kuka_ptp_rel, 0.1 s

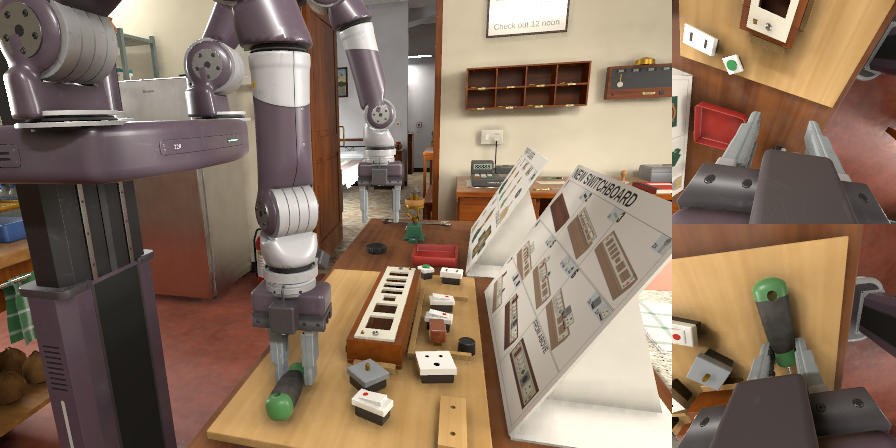R joints -2 44 56 81 44 -1 44, 353 -182 31, -1 -1 -100, -100 -7 1, 29. L joints 14 29 47 89 0 15 -95, 394 274 142, 0 0 -100, -99 -15 0, 59. Torso joints 870. Base. Camera 551 -662 363, -26 93 -24, 96 26 -3

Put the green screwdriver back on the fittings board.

R: PTP_REL {A1 0.02, A2 -0.05, A3 0.10, A4 -0.08, A5 -0.01, A6 0.02, A7 -0.01}
R: GRIP(42.2)
